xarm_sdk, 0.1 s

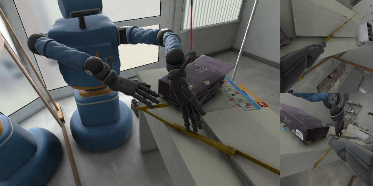R 701 187 810, -12 31 -94, 66 74 16, 29, tips 58 103 74, 33 143 96, 6 155 99, -22 144 97. L 908 283 878, 74 -63 -23, -27 -59 76, 27, tips 58 -103 74, 33 -140 100, 6 -152 101, -22 -144 98. Camera 1303 61 1264, -80 19 -57, 25 97 -2
right.set_servo_cartesian([701.0, 186.5, 810.1, 170.5, -17.2, 141.1])
right.set_gripper_position(260)
right.move_thumb(57.6, 103.0, 74.1)
right.move_index(33.4, 143.0, 96.3)
right.move_middle(5.6, 154.8, 99.5)
right.move_ring(-21.9, 144.0, 96.9)
left.set_servo_cartesian([908.1, 283.2, 877.9, 106.5, -37.2, 39.2])
left.set_gripper_position(236)
left.move_thumb(57.5, -103.0, 74.2)
left.move_index(32.9, -139.7, 100.4)
left.move_middle(5.6, -152.5, 101.0)
left.move_ring(-21.8, -144.1, 97.6)

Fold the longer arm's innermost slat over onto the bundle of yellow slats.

right.set_servo_cartesian([709.9, 194.8, 786.8, 168.1, -16.4, 139.9])
right.set_gripper_position(254)
right.move_thumb(57.5, 103.0, 74.2)
right.move_index(33.3, 142.3, 96.9)
right.move_middle(5.6, 153.9, 100.9)
right.move_ring(-22.2, 143.6, 97.7)
left.set_servo_cartesian([908.2, 283.8, 874.1, 106.3, -36.9, 39.3])
left.set_gripper_position(234)
left.move_thumb(57.3, -103.1, 74.2)
left.move_index(33.7, -142.2, 97.0)
left.move_middle(5.6, -152.5, 100.9)
left.move_ring(-21.9, -146.6, 93.5)
